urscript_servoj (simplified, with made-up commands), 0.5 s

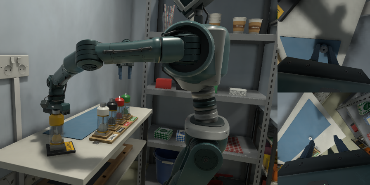R joints 98 64 -95 93 -86 92 -121, 474 -366 207, 0 0 -100, -49 -87 0, 65. L joints 85 21 -115 57 -79 65 -63, 580 182 20, 0 0 -100, 99 -14 0, 25. Torso joints 461. Base. Camera -21 978 369, 28 -94 -18, -96 -29 5
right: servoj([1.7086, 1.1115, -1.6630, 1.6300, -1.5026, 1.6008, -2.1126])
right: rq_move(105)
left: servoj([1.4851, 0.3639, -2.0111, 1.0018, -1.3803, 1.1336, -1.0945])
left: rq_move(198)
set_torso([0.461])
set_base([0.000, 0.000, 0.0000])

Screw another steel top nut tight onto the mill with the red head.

left: servoj([1.6636, 0.3894, -2.0469, 1.3583, -1.3844, 1.1631, -0.2191])
left: rq_move(255)
